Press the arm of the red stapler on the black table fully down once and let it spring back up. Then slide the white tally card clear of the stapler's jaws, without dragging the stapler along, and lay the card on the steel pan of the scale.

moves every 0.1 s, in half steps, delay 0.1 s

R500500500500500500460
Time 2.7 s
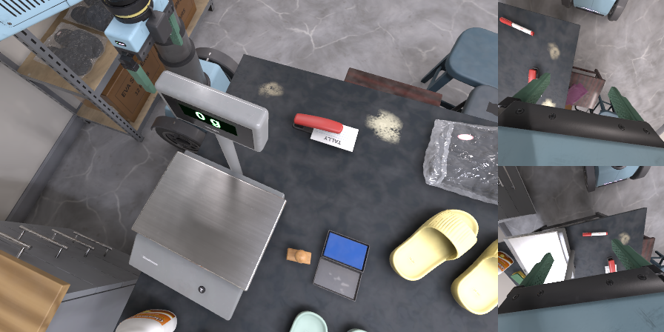C571 R453604340500600500536500593110e381563323 L517604411500600499536501593110e508561485

R505498507498500499460
R514496517498500496460
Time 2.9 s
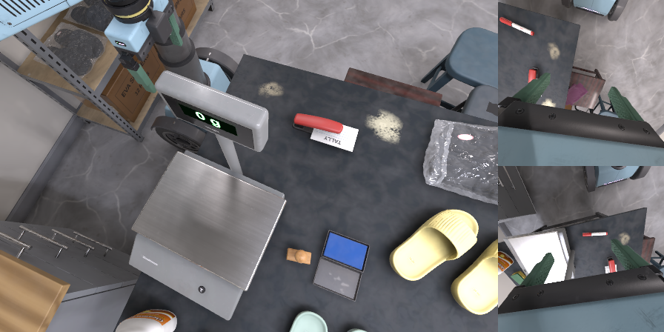C571 R453604340500600500536500593100e381563323 L517604411500600499536501593110e508561485

R537496527497500492460
R565496532495500488460
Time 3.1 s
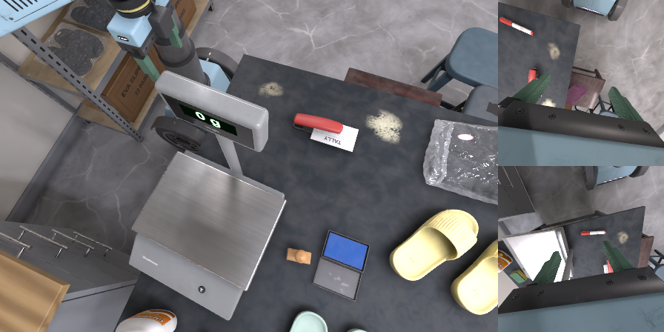C571 R455604342503600499536500593072e382562323 L517604411500600499536501593110e508561485

R590498525492500485460
R607504511493500483460e575460512
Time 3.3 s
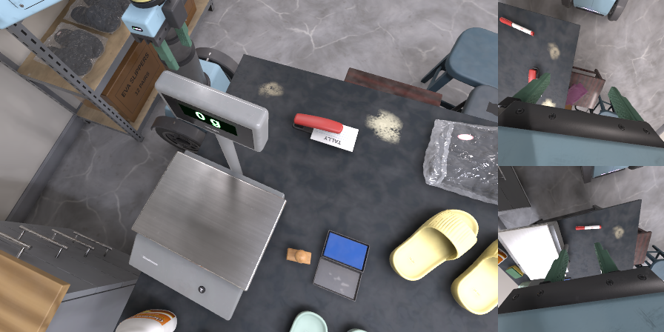C571 R463603346507600496536501593043e387558323 L517604411500600499536500593110e508561485

R615508496495498482464e578470515
R615510486495498482500e576480516
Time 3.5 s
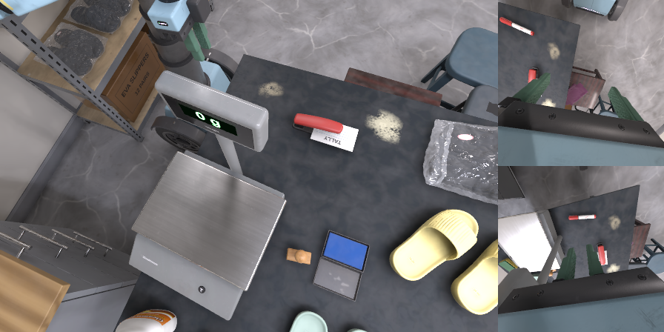C571 R475604346513599494536501593014e395554324 L517604411500600499536501593110e508561485

R616512482495500482500e575486518
R616514479495500482500e575492520
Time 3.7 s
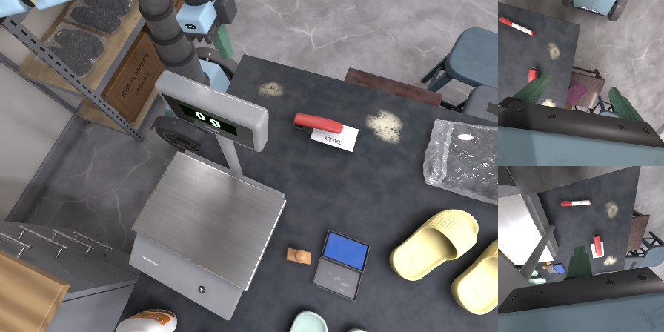C571 R484605345518598492536501593000e403551326 L517604411500600499536500593110e508561485

R616514479495500482500e574500522
R615516478495500482500e574506525
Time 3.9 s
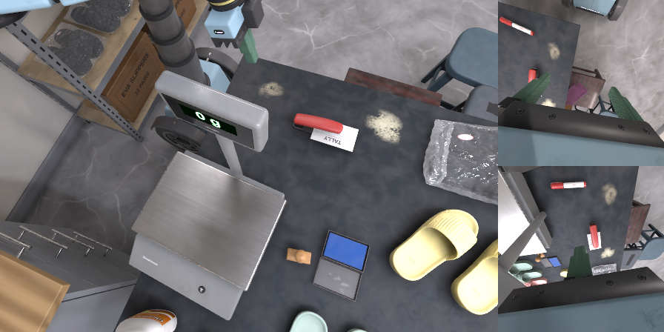C571 R500607343525596490536500593000e412550328 L517604411500600499536501593110e508561485

R616516479493500481500
R615516481493500481500
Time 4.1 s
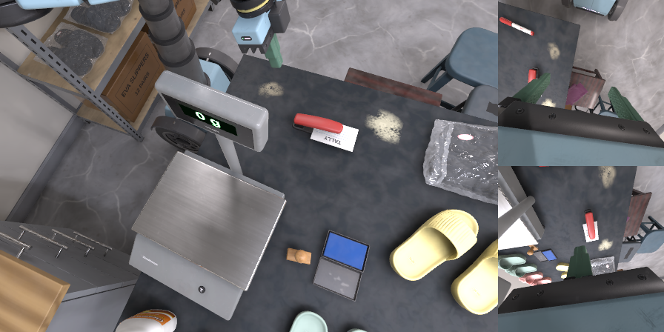C571 R512608341531594488536500593000e420551331 L517604411500600499536500593110e508561485

R616516482492500479500
R616516482490500478500
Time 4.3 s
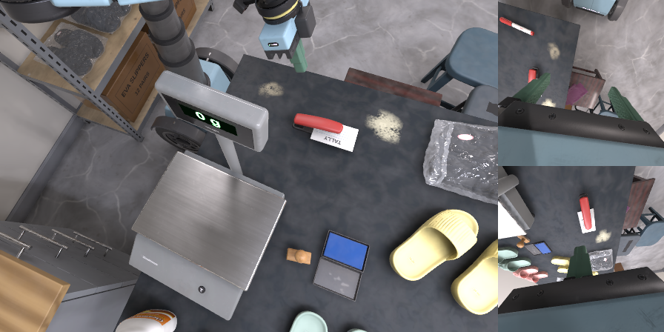C571 R525610339537592486536500593000e429553334 L517604411500600499536500593110e508561485

R611516483492502479500
R602516483492502479500
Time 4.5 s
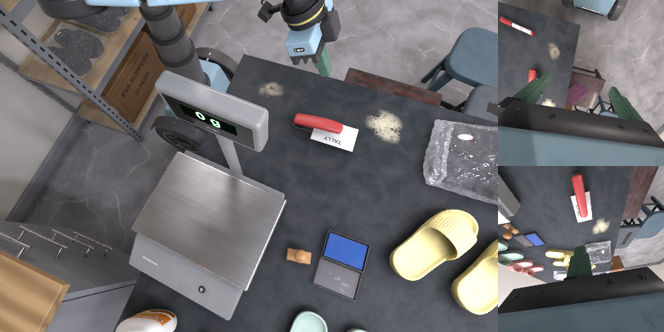C571 R537612337544588483536500593000e437556339 L517604411500600499536500593110e508561485

R580512487493500483500
R553508491495500488500
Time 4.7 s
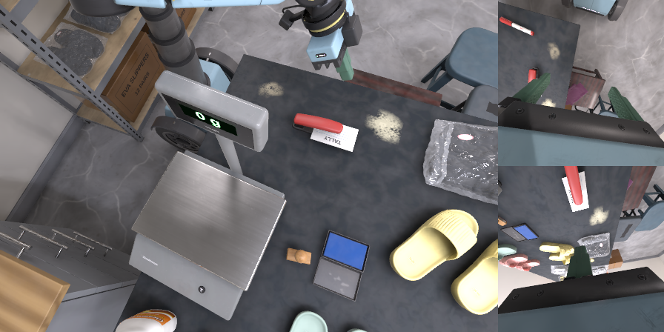C571 R548614336550585481536500593000e444560344 L517604411500600499536501593110e508561485

R528502492
hold
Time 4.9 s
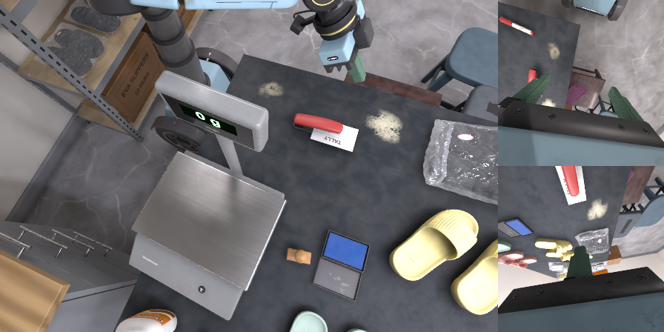C571 R552614335552583480536500593000e448562347 L517604411500600499536501593110e508561485

R503500497500500497500
R501500498
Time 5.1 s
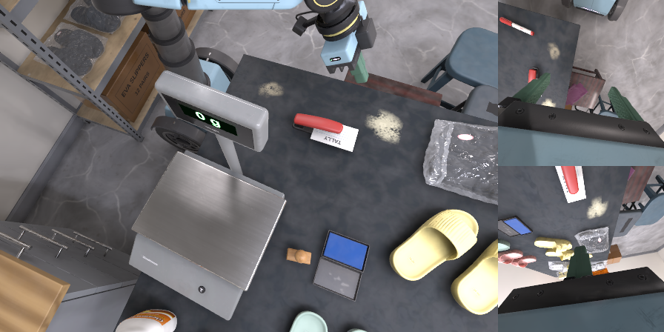C571 R553614335553582479536500593000e449563348 L517604411500600499536501593110e508561485

hold
R500504500 L500504500
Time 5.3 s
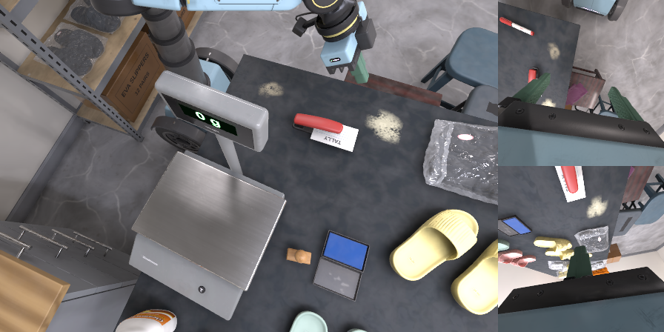C571 R553614335554582479536500593000e449563347 L517604411500600499536501593110e508561485

R498512499e500504503 L500512500e500512500
R498524499e500518503 L500524500e500526500
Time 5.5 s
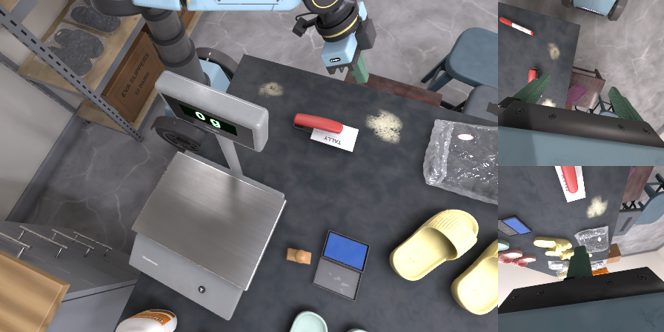C571 R553615335554582479536500593000e449563347 L517605411500600499536501593110e508561485

R500534500e502534501 L500534500e500536500
R502544501e500542500 L500544500e500542500
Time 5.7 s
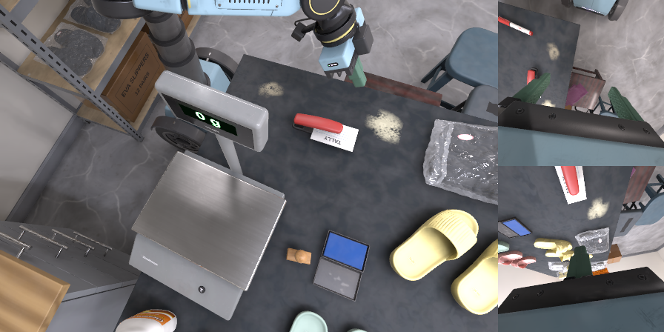C571 R553618335553582479536500593000e449565348 L517608411500600499536501593110e508564485

R500554500e500548500 L500554500e502548501
R500554500e500550500 L500554500e502550501
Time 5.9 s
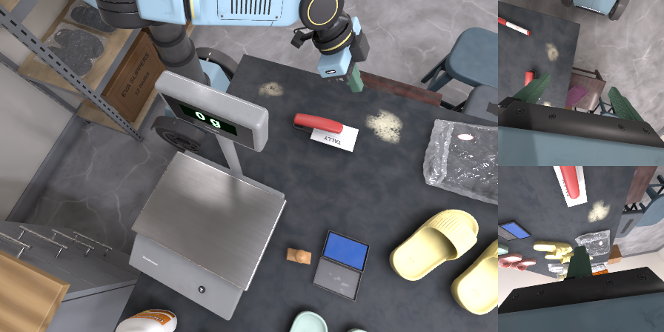C571 R553622335553582479536500593000e449569348 L517612411500600499536501593110e508568485

R500548500e500548500 L500548500e500548500
R500544500e500546500 L500544500e500546500
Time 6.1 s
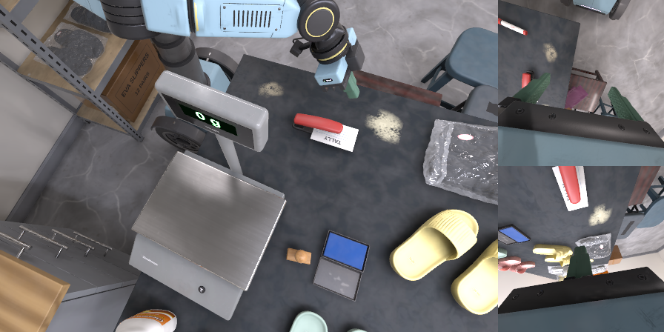C571 R553629335553582479536500593000e449575348 L517619411500600499536501593110e508574485

R500542500e500544500 L500544500e500544500
R500542500e500544500 L500544500e500544500
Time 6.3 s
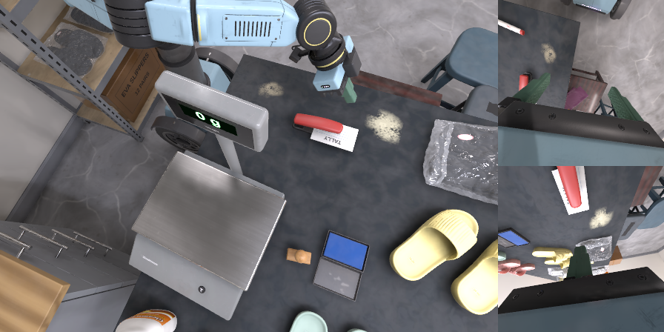C571 R553633335553582479536500593000e449580348 L517623411500600499536501593110e508579485

R500542500e500544500 L500542500e500544500
R500546500e500544500 L500544500e500544500
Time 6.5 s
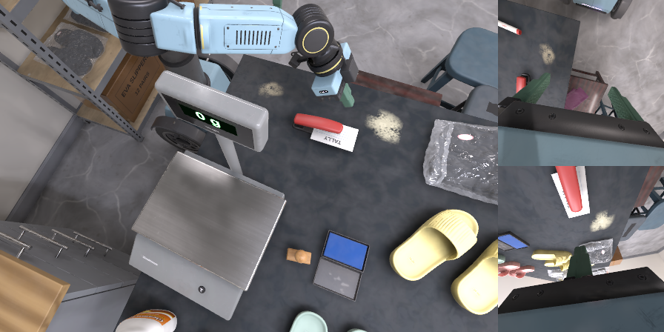C571 R553638335554582479536500593000e449585348 L517628411500600499536501593110e508584485

R500544500e500542500 L500544500e500542500
R500542500e500542500 L500542500e500542500
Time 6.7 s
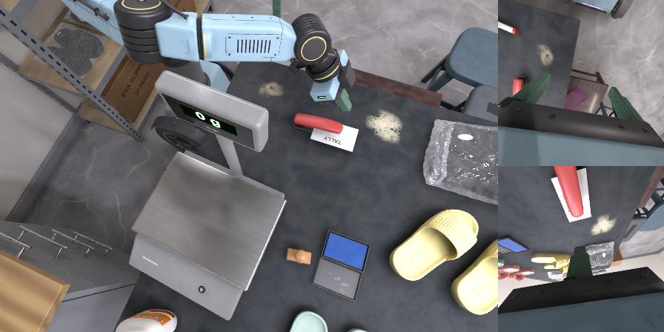C571 R553644335553582479536500593000e449590348 L517634411500600499536501593110e508589485

R500540500e500542500 L500540500e500542500
R500542500e500542500 L500540500e500542500
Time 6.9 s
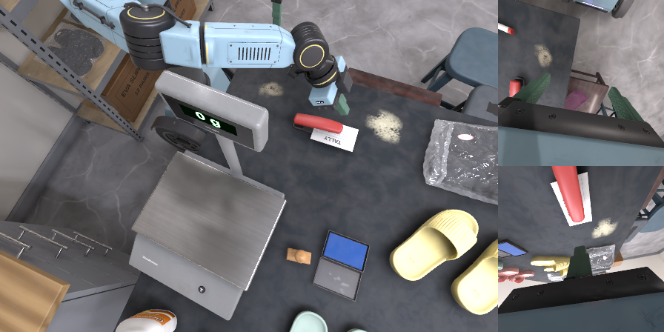C571 R553648335553582479536500593000e449594348 L517638411500600499536501593110e508593485

R500542500e500542500 L500540500e500542500
R500540500e500540500 L500540500e500540500
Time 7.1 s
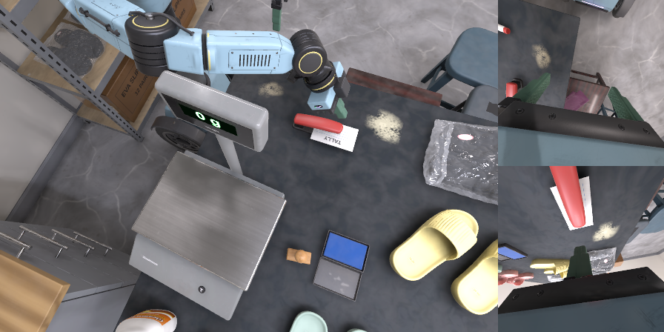C571 R553652335554582479536500593000e449599348 L517642411500600499536501593110e508598485

R500534500e500536500 L500534500e498536499
R500524500e499530502 L500524500e498530499
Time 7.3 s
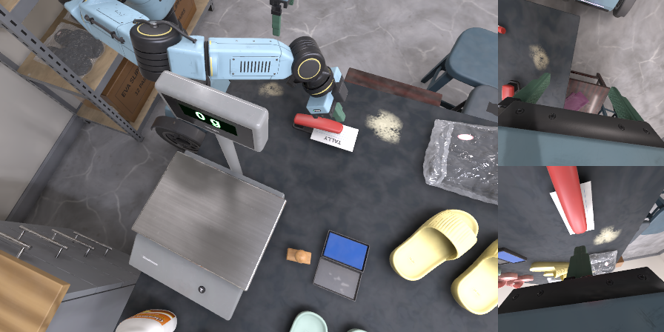C571 R553656335553582479536500593000e449603348 L517646411500600499536501593110e508602485

R500510500e500518500 L500512500
hold
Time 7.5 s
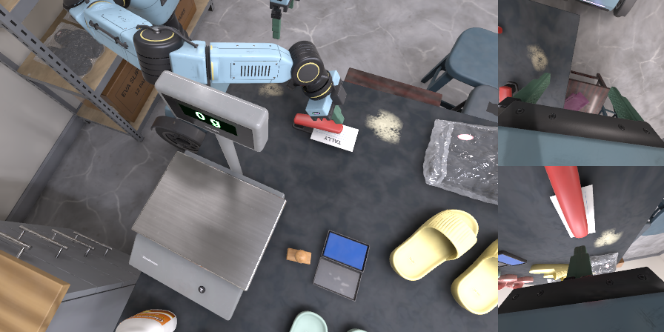C571 R553659335553582479536500593000e449607348 L517649411500600499536501593110e508606485

hold
hold
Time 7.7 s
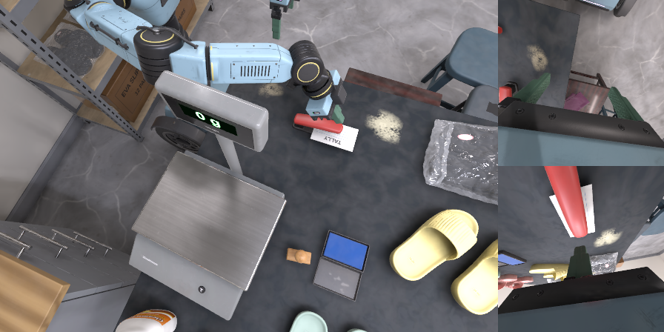C571 R553659335554582479536500593000e449607348 L517649411500600499536501593110e508606485

hold
R500512500
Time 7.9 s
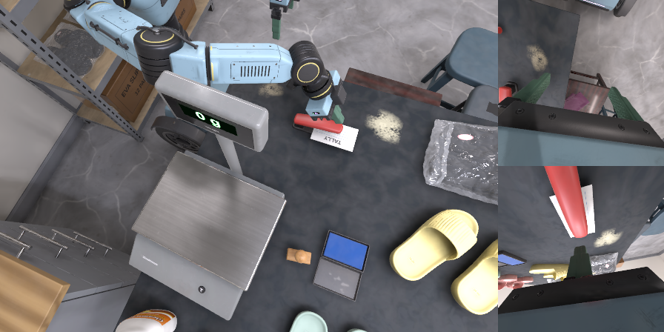C571 R553659335553582479536500593000e449607348 L517649411500600499536501593110e508606485

R503522500
R504532501
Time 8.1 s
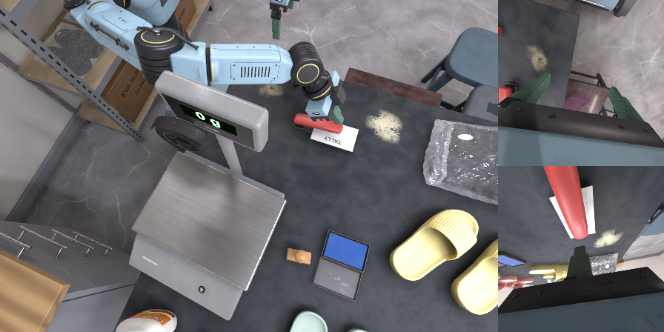C571 R553660335553582479536500593000e449608348 L517649411500600499536501593110e508606485

R506536502
R504534501
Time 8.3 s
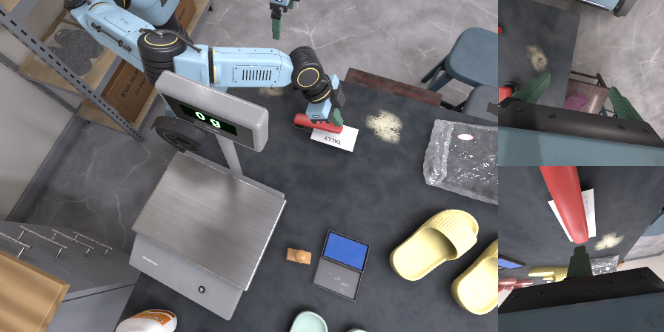C571 R554664335553582479536500593000e450609348 L517649411500600499536501593110e508606485

R502528501
R499526502
